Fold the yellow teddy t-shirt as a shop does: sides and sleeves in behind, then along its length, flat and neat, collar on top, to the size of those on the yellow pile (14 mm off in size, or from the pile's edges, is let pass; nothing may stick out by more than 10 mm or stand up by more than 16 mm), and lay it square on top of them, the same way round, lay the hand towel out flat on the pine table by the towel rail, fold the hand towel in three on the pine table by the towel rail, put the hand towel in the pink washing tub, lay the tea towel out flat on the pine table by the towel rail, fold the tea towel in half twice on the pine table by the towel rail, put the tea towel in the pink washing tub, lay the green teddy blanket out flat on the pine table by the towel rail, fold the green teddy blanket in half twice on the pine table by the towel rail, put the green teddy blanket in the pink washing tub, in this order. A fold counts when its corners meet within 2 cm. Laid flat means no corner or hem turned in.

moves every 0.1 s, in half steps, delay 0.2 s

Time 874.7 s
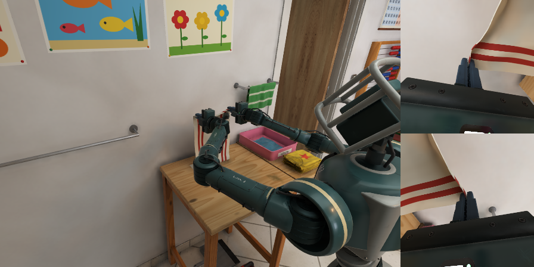C526 R544607550448508585496400506002e642627485 L499609522448508585504600494002e507610404

R532564451491500495500 L530564450491500495500
R531564449491500495500 L532566451491500495500
R534566443490500494500 L534568448490500494500
R536570440486502492500 L536570440486500492500
R538570437485502491500 L537570438485500491500e486516473
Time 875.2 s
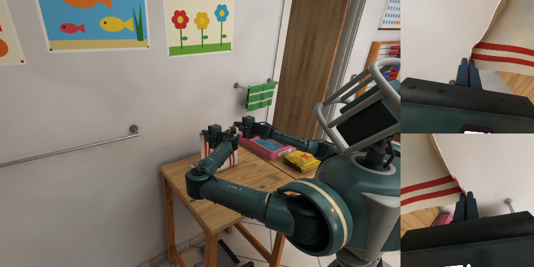C526 R552625537448517584491401514002e653638484 L507627508448517584509599486002e502617396

R538570437483500490500 L539570439485500491500
R540570438483500490500 L539570439485500491500
R540570438485500491500 L538570437483500490500
R538572437485500491500e532522486 L538570437485500491500
R538572437485500491500 L538570437485498491500
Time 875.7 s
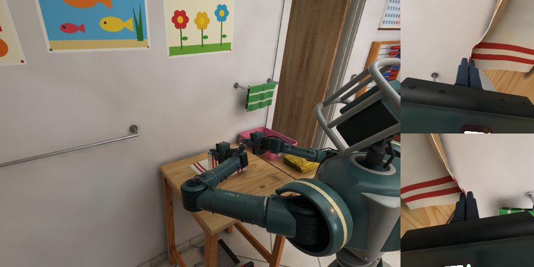C526 R563643520450532581483405527002e662647481 L518645492451531581517595473002e499623389

R541568436485500491500 L538568437486498492500
R542566434487500490500 L540566438486500492500e499524486
R542564434489500491500 L541566436488500493500e501524487
R540564433488500493500 L539566435488500493500e504528486
R539564435488502493500 L539566435488500493500e506530487
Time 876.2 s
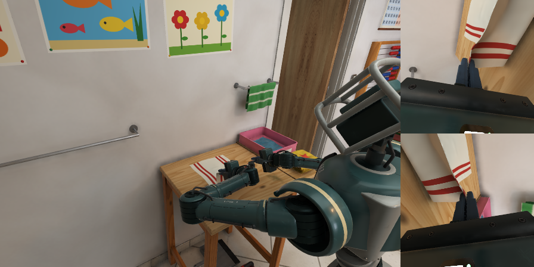C526 R574662502453546575476411539002e671654476 L528664475454546576524589461002e498630384

R539564435488502493500 L539564435486500492500
R539554439488500493500 L537554438488500493500
R537544443490500494500 L534544443491500495500
R533540445491500495500 L534540448491500495500
R531536449493500496500 L532538451491500495500
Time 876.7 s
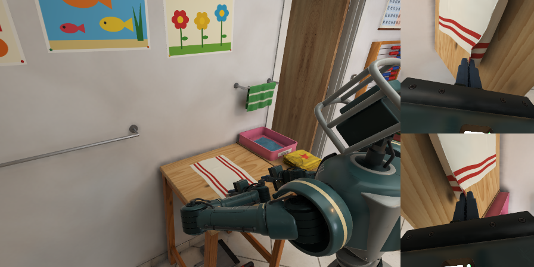C526 R584679485457557570470418548002e679661469 L539680457457557570530582452002e499638380

R521522468495500497500 L519522469
R507508488 L507508488
hold
hold
hold
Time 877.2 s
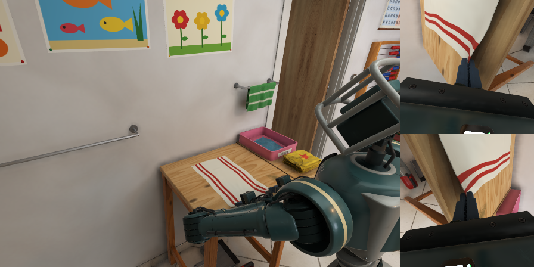C526 R591686475458562567468421552002e683664465 L545687447459561567533579448002e501644378

R505504499 L505504496
R510510495 L508510491
R514512492 L510512487
R514512492 L510512487
R512510491 L509510489
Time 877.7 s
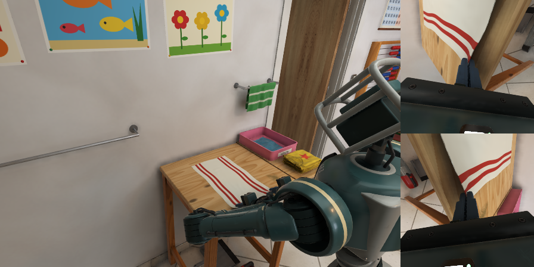C526 R592687474458562567468421552002e684664464 L546689446459561567533579448002e502645378

R510506492 L507506492
R507506492 L507506492
R507506492 L507506492e503500507
L505504496
hold
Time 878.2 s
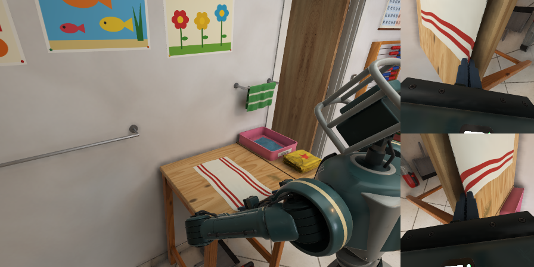C526 R595689472458562567468421552002e687664463 L548691443459561567533579448002e503647378

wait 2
R499498502500500500510 L499498502500500500510
R499496502500500500509 L499496502500500500509
R498496503 L498496503
R498496503500500500505 L499498502498500499505
R498496503 L499496502
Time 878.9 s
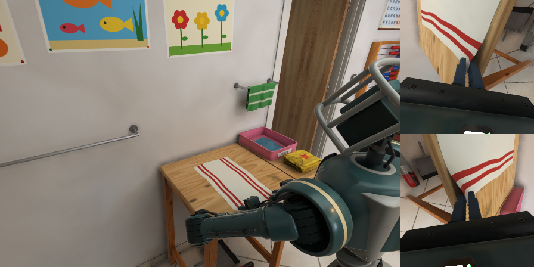C526 R595689472459562567468421552011e687664463 L549691444459561568533579448010e503646379

R499496502500500500507 L499496502500500500509
R502496497 L502496497
R506496490500500500504 L506498490500500500505
R508496486 L508496486
R507496488500500500506 L509498485500500500506
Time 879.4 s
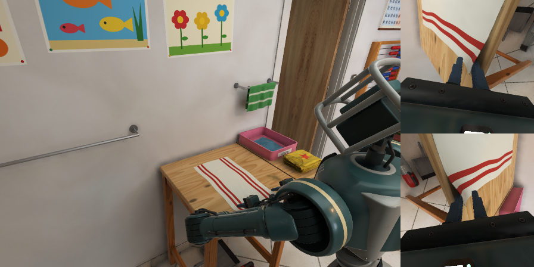C526 R595688472458562567468421552020e687664463 L548690444459562567533579448020e503646379

R506494490502500501500 L507496488
R506494490502500501506 L507496488500500500507
R506494490502500501500 L505494491502500501500
R505494491503500502506 L507494492503500502506
R505494491 L507494492
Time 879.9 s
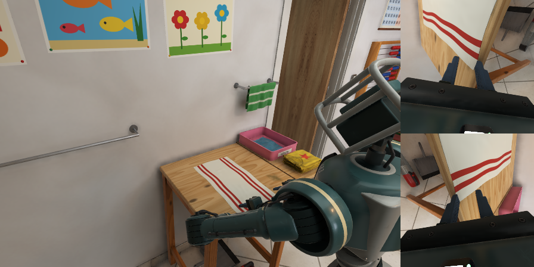C526 R597687469458561567468421552036e688665462 L550688440459561568532579448036e503647378

R505494491502500501500e501498503 L505494491503500502500
R503496495502500501500 L503496495
hold
hold
hold
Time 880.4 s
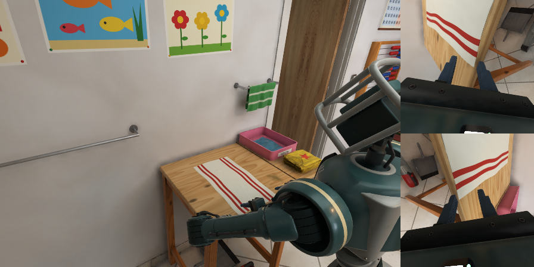C526 R598685467457559569469419550042e688665462 L552687438458559569531581450042e504648379

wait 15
R503516502500500500507 L496516500500500500507
R508532502500500500514 L492532498500500500514
R508540502 L491540499
R507538504 L493536500
R503528502 L496528500
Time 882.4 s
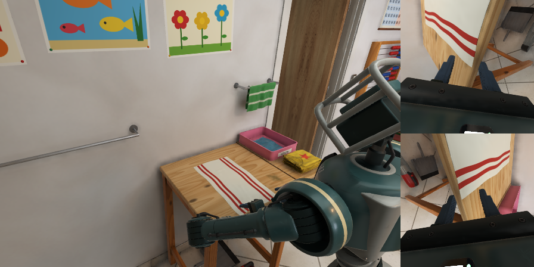C526 R599690467457559569469419550056e691665461 L551691438458558569531581450056e504649377

R502520501 L498518499
R500514500 L500514500
R500512500 L500514500e501500505
R500514500 L500514500
R500514500 L500512500
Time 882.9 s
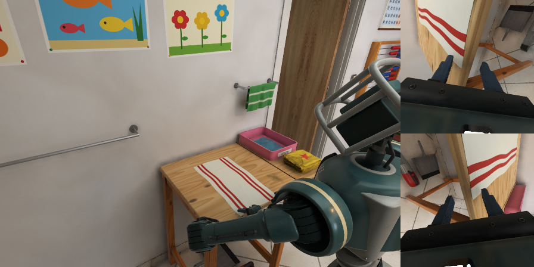C526 R599696468457559569469419550056e692665460 L550697438458558569531581450056e504651375

L500508500
hold
hold
R500502500 L501504498
R500504500500500500497 L502504497497500501497
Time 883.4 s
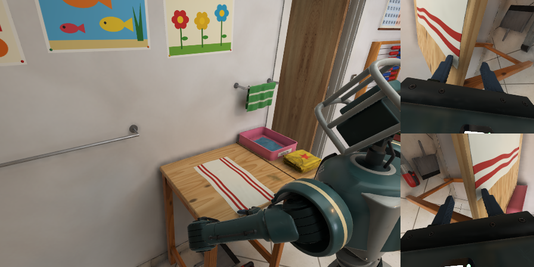C526 R599698468457559569469419550056e692665459 L550699438457558570531582451057e504651376

R501504498503500502500 L503504495502500501500
R503504495509500505500 L504504493505500503497
R504502493510500506500 L505506491507500504500
R504502493509500505500 L505506491509500505500
R504502493509500505500 L505504491509500505500
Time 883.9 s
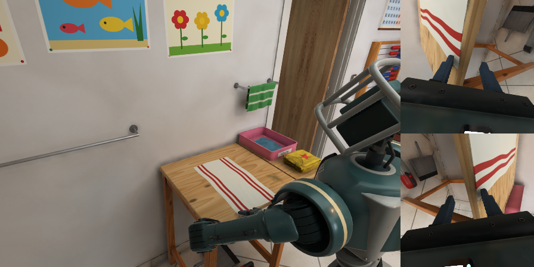C526 R600699467456555571471416546054e693666458 L550699438456554572529584454053e505652376

R504500493510500506496 L505504491508500507496
R505500496510500506500 L505504491508500507500
R505500496509500505491 L504504493507500504490
R501494498 L500500496503500502500
R499488502502500501491 L500500496498500499488
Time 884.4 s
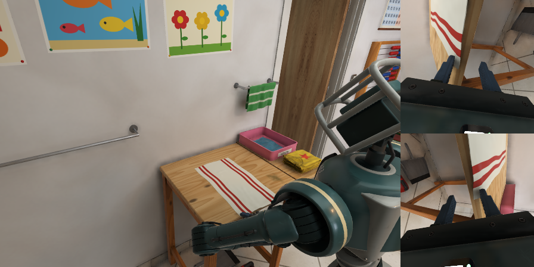C526 R601699465453546576476411539045e695667456 L552699436453544576524590463047e507655376

R497486505 L498494499
R497486505500500500491e495494509 L498496499496500500489
R497484505 L496490502
R497484505500500500492 L496490502497500498491
R497486505 L495486504
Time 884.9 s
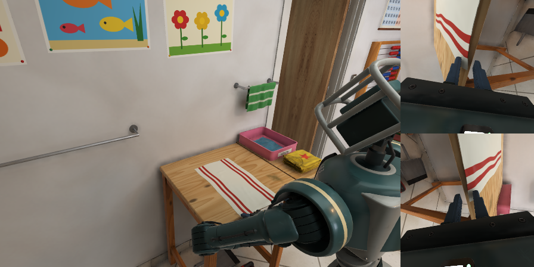C526 R601696466452544576477410537023e695667456 L551696436453543577522590464024e507655376

R497486505 L497486505500500500497
R498490503 L498490503500500500492
hold
L500500500500500500507
hold
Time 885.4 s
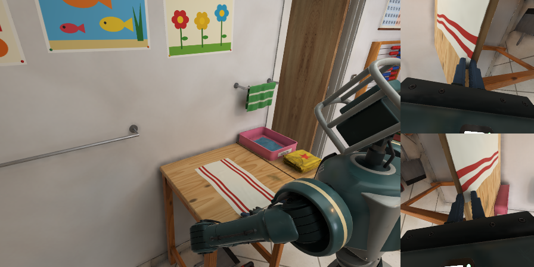C526 R600692467452544576477410537016e694666457 L551693437453544577523590463008e506653376

hold
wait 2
R500500500500500500493 L500500500500500500492
R500498500500500500484 L500498500500500500485
R500496500 L500496500
R499496502 L499496502
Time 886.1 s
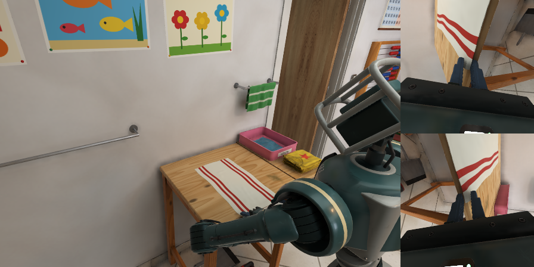C526 R600692467453544576477410537012e694666457 L551693437453544577523590463015e506653376

hold
hold
hold
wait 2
R494472506493502496500 L497472505493500496500e489480510
R489442514486502492500 L493442515486500492500
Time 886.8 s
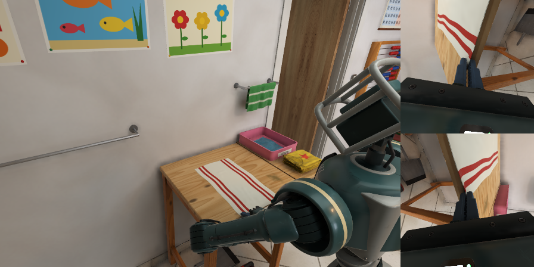C526 R600692467453544576477410537002e694666458 L551693438453544577523590463005e506653376

R486422520478500487500 L489424519478500487500
R489418519474500482500e449480546 L489418519473498483500
R489414519472500481500e432476550 L490412517471500482500
R490416517472500481500 L491414515471500482500
R490426513473500483500 L493428512473500483500
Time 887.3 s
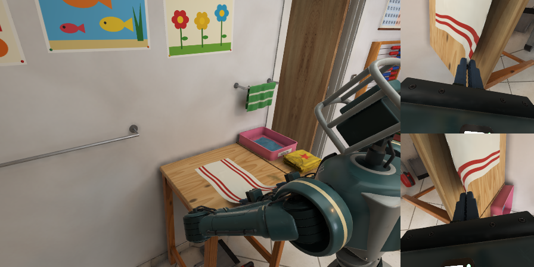C526 R597674471459561568468421552002e686663465 L548675441458561567533579448005e501644379

R492440509476498486500e441456544 L498440508476500486500
R494444510479498485500e460408570 L496442507478500487500e492446521
R496438511477500484500e471378576 L495438509476500486500e488422521
R497432512473502483500e477380558 L495432509473500483500e488408516
R498430511471502482500e478394540 L496430507473500483500e494406510
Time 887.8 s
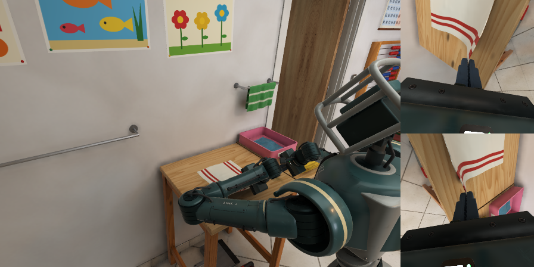C526 R595655475468580551457440568002e670651478 L547657444469580551542560432002e498630385

R498428508473500483500e481402528 L499428506474500482500e498408508
R496424507473500483500e480404521 L499424506473500483500e501412505
R495422509473500483500e485404514 L498420508473500483500e509412505
R497420510473500483500e486406508 L498420508474500485500e512416503
R492450516478500487500e496426502 L493450515479500485500e513446506
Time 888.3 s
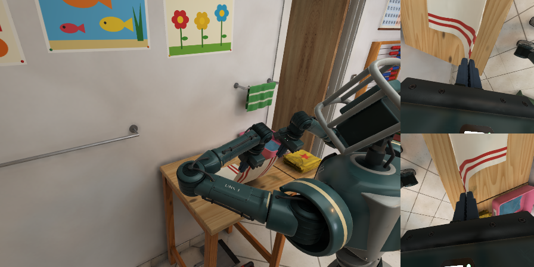C526 R594635477482594529451466580002e664622489 L546637447482594529549534420002e497605388

R482506529486500492500e505458499 L482506529485500491500e505492508
R474550543490500494500e512484500 L474548543491500495500
R473560549491500495500e507488500 L472562546493500496500
R474556547493500496500e498486499 L473558545493500496500
R472552546495500497500e491496499 L473550545495500497500
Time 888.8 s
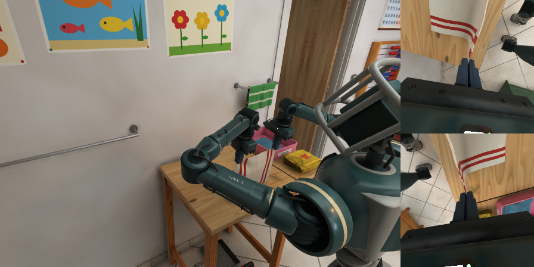C526 R589633485492599513448485584002e663606490 L541635454492599514552516416002e499596390

R471548548497500498500 L472546546497500498500
R471548548497500498500 L472546546495500497500
R471548548495500497500 L472546546495500497500
R471548548495500497500 L472546546497500498500
R478536536497500498500 L478536536498500499500
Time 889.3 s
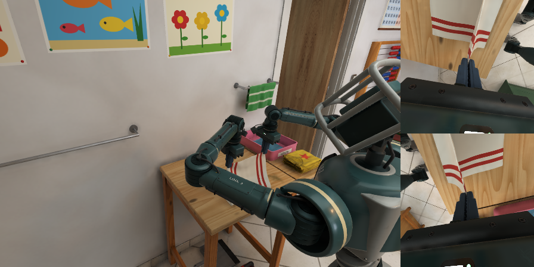C526 R581648499496600508448491585002e657607490 L533649467496600507552508415002e503605397

R490518517 L490518517
hold
hold
hold
hold
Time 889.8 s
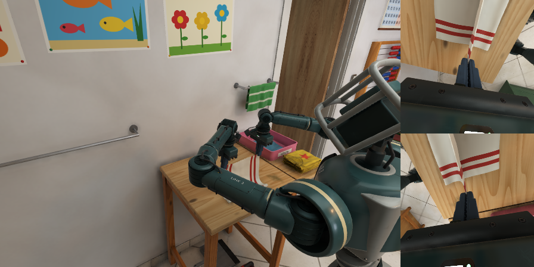C526 R578653504496600506448493585002e654609490 L531654472496600506552508415002e504607400

L500500500498500499500
hold
hold
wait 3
R510484480502500501500 L512486479502500501500
R522468460503500502500 L525470459503500502500e484478476
